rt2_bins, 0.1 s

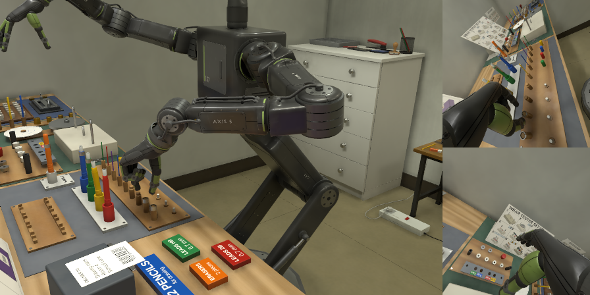R 605 -231 356, 0 0 -100, 100 0 0, 96, tips 15 -12 123, 21 106 124, 4 106 125, -13 107 122, -28 104 102. L 406 257 68, 1 0 -100, -62 79 -1, 14, tips 15 -26 125, 15 -67 126, 7 -44 74, -10 -40 66, -21 -39 59. Base. Camera 629 1128 505, -41 -84 -36, -90 44 0

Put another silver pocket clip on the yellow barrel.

0 128 128 128 128 128 128 0 128 128 128 128 128 128 128 128 128 128 128 128 128 128 128 128 128 125 128 128 128 216 128 128 128 128 128 128 128 128 128 128 128 128 128 128 128 128 128 128
